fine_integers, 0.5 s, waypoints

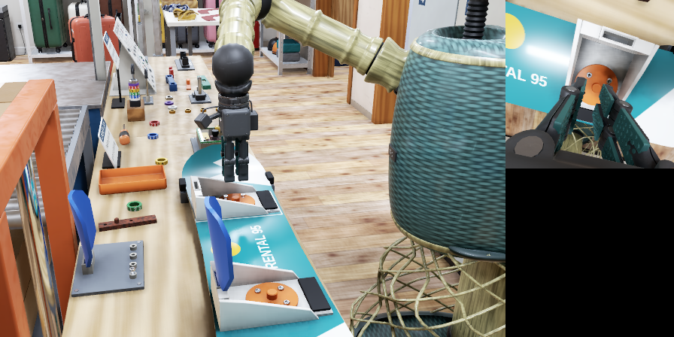R 580 127 135, -1 0 -100, 17 -99 0, 22. Base. Camera 571 1203 600, -2 -92 -39, -100 2 0
58045,12656,13547,31277,2700,-137,2154,0,0,0

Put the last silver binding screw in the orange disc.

69754,26689,14436,31274,2673,-108,2154,1,1,-4
